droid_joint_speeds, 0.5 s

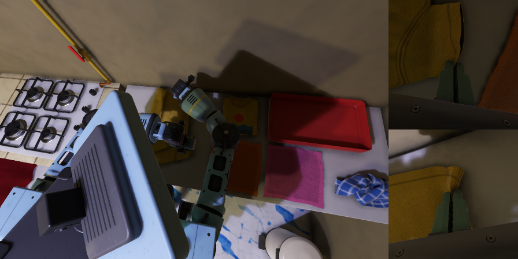R joints 109 13 -91 63 68 -73 58, 674 -85 39, 30 -3 -95, -7 -100 0, 2. L joints 109 -3 -93 92 80 -78 91, 395 -136 56, -1 -17 -99, -7 -98 17, 3. Torso joints 384. Base. Camera 198 -283 898, 33 16 -93, 16 -98 -11

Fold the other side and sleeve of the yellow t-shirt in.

[0.05, -0.10, 0.00, -0.07, 0.00, -0.09, 0.00, 0.97, 0.03, 0.37, 0.13, 0.38, 0.04, 0.13, -0.01, 0.97, -0.001, 0.000, 0.000, 0.000]
